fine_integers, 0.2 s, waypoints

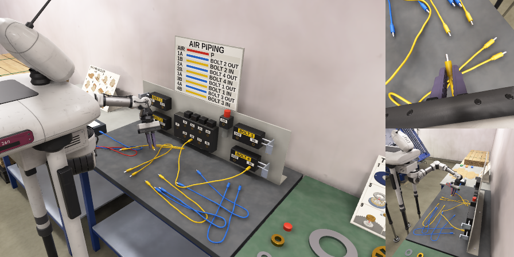R 679 98 957, -20 -47 -86, -93 37 1, 12. Base. Camera -150 -853 1705, 69 57 -46, 65 -76 4
67890,9757,95690,15016,-22058,3919,1167,0,0,0

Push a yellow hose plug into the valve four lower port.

71030,6965,96432,18827,-19639,4953,0,-5,-1,1
